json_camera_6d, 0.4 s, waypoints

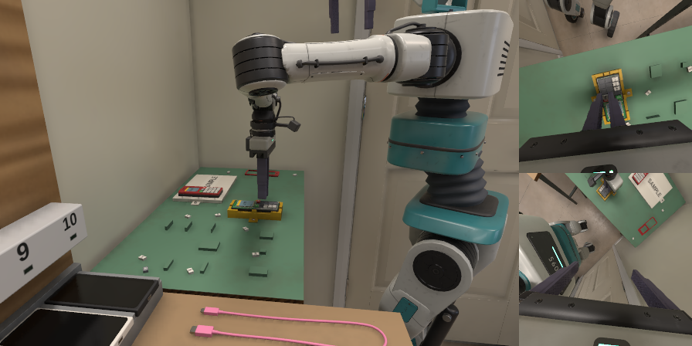R 263 -421 943, 10 93 36, -47 -28 84, 128. L 10 56 919, 0 95 30, -21 29 -93, 14. Base. Camera 388, 0 -95 -30
{"right": {"position": [0.263, -0.421, 0.943], "rotation": [-0.879, 0.250, -0.405, -0.466, -0.276, 0.841], "gripper": 0.128}, "left": {"position": [0.010, 0.056, 0.919], "rotation": [0.979, 0.063, -0.196, -0.206, 0.293, -0.934], "gripper": 0.014}, "base": [0.000, 0.000, 0.000]}

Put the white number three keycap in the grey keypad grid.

{"right": {"position": [0.263, -0.421, 0.944], "rotation": [-0.880, 0.250, -0.405, -0.465, -0.277, 0.841], "gripper": 0.128}, "left": {"position": [0.008, 0.062, 0.922], "rotation": [0.991, 0.041, -0.129, -0.135, 0.296, -0.946], "gripper": 0.012}, "base": [0.000, 0.000, 0.000]}
